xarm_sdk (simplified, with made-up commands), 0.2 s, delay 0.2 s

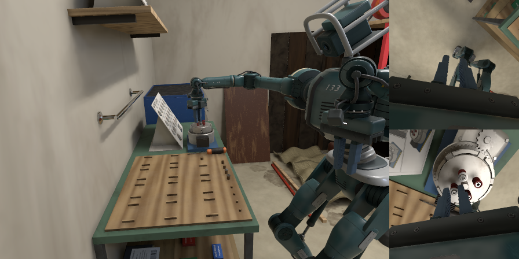R 489 -536 151, 0 1 -100, -82 -57 0, 16. L 298 361 266, -1 0 -100, 30 -95 -1, 21. Base. Camera 703 823 536, -13 -94 -30, -99 16 -5
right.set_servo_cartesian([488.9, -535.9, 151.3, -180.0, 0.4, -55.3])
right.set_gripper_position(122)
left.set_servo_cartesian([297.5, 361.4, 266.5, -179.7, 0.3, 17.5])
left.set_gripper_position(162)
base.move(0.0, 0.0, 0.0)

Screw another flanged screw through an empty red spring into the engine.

right.set_servo_cartesian([489.4, -535.2, 151.2, -180.3, 0.2, -111.5])
right.set_gripper_position(76)
left.set_servo_cartesian([297.6, 361.5, 266.4, -179.7, 0.4, 17.5])
base.move(0.1, 0.0, 0.0)
